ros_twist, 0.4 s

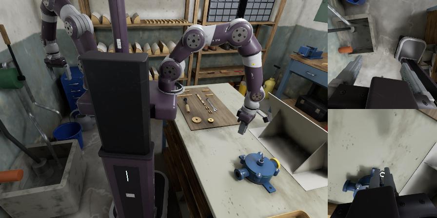R -1 -564 130, 1 -1 -100, 76 -64 1, 12. L 238 498 263, 0 0 -100, 0 -100 0, 94. Base. Camera -704 -206 716, 82 6 -56, 8 -100 2

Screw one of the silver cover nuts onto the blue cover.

right_twist: {linear: {x: -0.238, y: 0.019, z: 0.000}, angular: {x: 0.01, y: 0.01, z: 0.03}}
right_gripper: {position: 0.000}
left_twist: {linear: {x: -0.002, y: 0.001, z: 0.000}, angular: {x: 0.00, y: 0.00, z: 0.00}}
left_gripper: {position: 0.094}
cmd_vel: {linear: {x: 0.000, y: 0.000}, angular: {z: 0.000}}
